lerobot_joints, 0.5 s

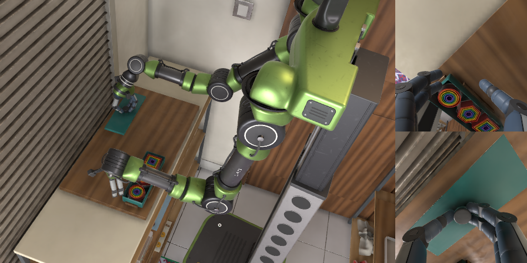R joints -11 33 63 29 -71 127, 686 -70 939, -1 -3 -100, -50 -86 3, 17, tips 0 -18 145, 12 17 146, -12 17 146. L joints 18 2 106 34 -87 126, 506 278 945, -1 1 -100, 75 -66 -1, 62, tips 0 40 145, 12 -39 146, -12 -39 147. Torso joints 721. Base. Camera 6 901 2162, 22 -62 -75, -89 -44 11
{"right_j1.pos": -11.1, "right_j2.pos": 32.9, "right_j3.pos": 62.9, "right_j4.pos": 28.8, "right_j5.pos": -70.6, "right_j6.pos": 127.4, "right_grip.pos": 14, "right_thumb_x.pos": 0.0, "right_thumb_y.pos": -17.7, "right_thumb_z.pos": 144.5, "right_index_x.pos": 11.5, "right_index_y.pos": 17.1, "right_index_z.pos": 145.9, "right_middle_x.pos": -11.5, "right_middle_y.pos": 16.7, "right_middle_z.pos": 146.4, "left_j1.pos": 17.6, "left_j2.pos": 2.5, "left_j3.pos": 106.2, "left_j4.pos": 33.8, "left_j5.pos": -86.5, "left_j6.pos": 125.7, "left_grip.pos": 49, "left_thumb_x.pos": 0.0, "left_thumb_y.pos": 39.6, "left_thumb_z.pos": 145.3, "left_index_x.pos": 11.5, "left_index_y.pos": -39.2, "left_index_z.pos": 146.3, "left_middle_x.pos": -11.5, "left_middle_y.pos": -39.2, "left_middle_z.pos": 146.8, "t1.pos": 721.4, "forward.pos": 0.0, "left.pos": 0.0, "turn_left.pos": 0.0}

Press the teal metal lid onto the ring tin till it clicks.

{"right_j1.pos": -26.3, "right_j2.pos": 19.2, "right_j3.pos": 84.4, "right_j4.pos": 20.5, "right_j5.pos": -71.7, "right_j6.pos": 145.3, "right_grip.pos": 2, "right_thumb_x.pos": 0.0, "right_thumb_y.pos": 1.3, "right_thumb_z.pos": 136.5, "right_index_x.pos": 11.5, "right_index_y.pos": 1.6, "right_index_z.pos": 139.9, "right_middle_x.pos": -11.5, "right_middle_y.pos": 0.1, "right_middle_z.pos": 140.4, "left_j1.pos": 20.1, "left_j2.pos": 12.6, "left_j3.pos": 96.9, "left_j4.pos": 36.0, "left_j5.pos": -89.8, "left_j6.pos": 121.6, "left_grip.pos": 49, "left_thumb_x.pos": 0.0, "left_thumb_y.pos": 39.2, "left_thumb_z.pos": 145.3, "left_index_x.pos": 11.5, "left_index_y.pos": -38.8, "left_index_z.pos": 146.2, "left_middle_x.pos": -11.5, "left_middle_y.pos": -39.5, "left_middle_z.pos": 146.6, "t1.pos": 721.5, "forward.pos": 0.0, "left.pos": 0.0, "turn_left.pos": 0.0}
